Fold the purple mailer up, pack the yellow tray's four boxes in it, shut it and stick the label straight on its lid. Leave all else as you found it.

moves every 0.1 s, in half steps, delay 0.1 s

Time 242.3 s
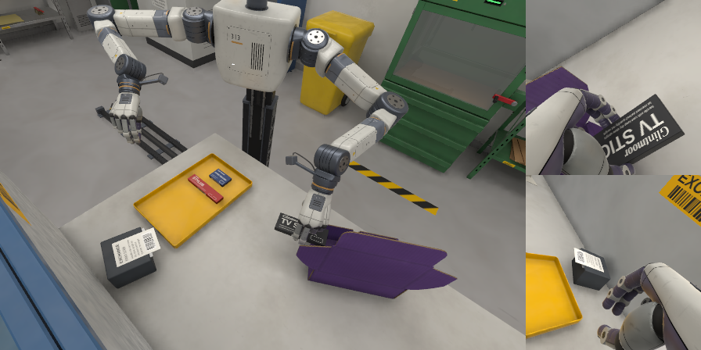C548 R407645413502594466506466406019t515530624i523563626m506563625r490540566l478539560e358600521 L542666347500600500533500594050t515486624i524421625m506421625r490458556l478459551e607617429

L608500475500490500500
L606500475500490500500
L606500477500490500500
L602500477500490498500
L584500481498490498500
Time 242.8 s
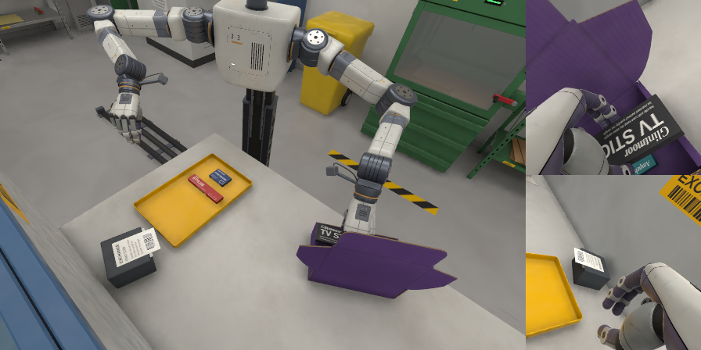C548 R407646413502594466506466406019t515530624i523563626m506563625r490540566l478539560e358600521 L568666341499600500525500597050t515486624i524421625m506421625r490458556l478459551e615613436

L562500485498492500500
L534498492500496500500
L512498498
hold
hold
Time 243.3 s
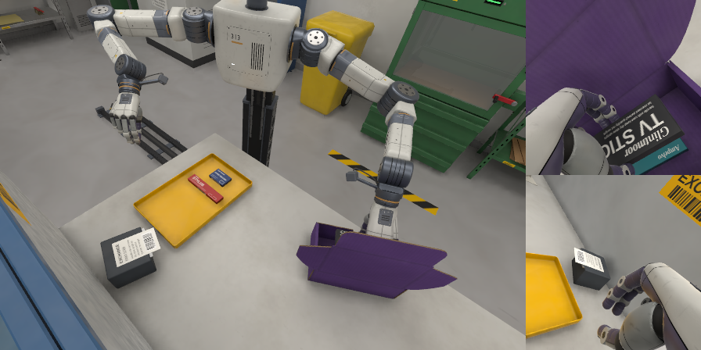C548 R407645413502594466506466406019t515530624i523563626m506563625r490540566l478539560e358600521 L582666338500600500520500598050t515486624i524421625m506421625r490458556l478459551e617612438

L498522496
L498548492
L498568490e486518488
L498572490
L496566492
